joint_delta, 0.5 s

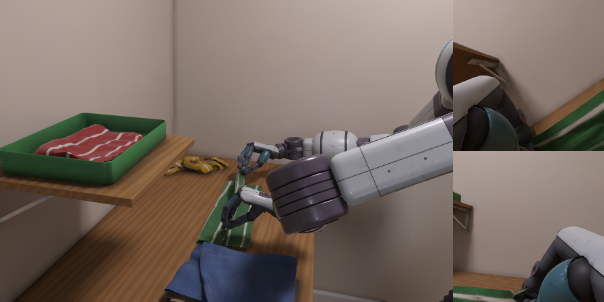R joints 21 47 -6 77 138 -39 -64, 708 -461 83, 44 66 -61, 80 2 60, 0, tips 20 46 154, 30 60 154, 6 59 154. L joints 86 20 -117 106 -14 -94 115, 673 -48 78, 63 6 -77, -77 -2 -64, 0, tips 21 -47 154, 31 -63 155, 6 -62 155. Torso joints 525. Base. Camera 468 974 669, 20 -92 -33, -97 -23 4

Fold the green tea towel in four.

R597521426463469513574500t503517494i500490496m500496498 L540510533483564558470501t502483494i499512495m501506497
